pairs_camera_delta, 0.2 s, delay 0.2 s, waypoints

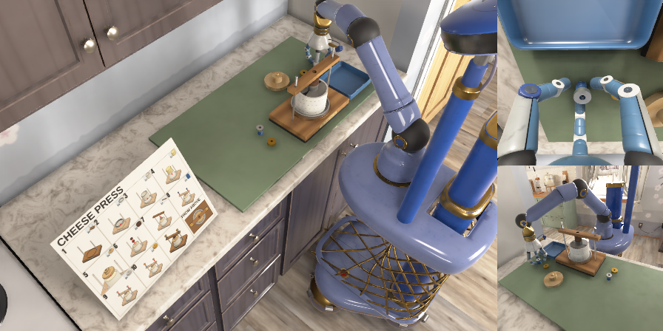R 272 -409 1841, 0 62 78, -96 23 -18, 36, tips 0 -25 146, 23 13 146, -23 13 146. Base. Camera 1231, -1 -62 -78

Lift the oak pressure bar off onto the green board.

position x=+0 y=-4 z=-5 rotation rx=-0.2 ry=-0.1 rz=-0.3 grip=+14 thumb thumb_x=+0 thumb_y=-10 thumb_z=+0 index index_x=+7 index_y=+5 index_z=+1 middle middle_x=-8 middle_y=+5 middle_z=+1 | base forward=+0 left=+0 turn_left=+0.0
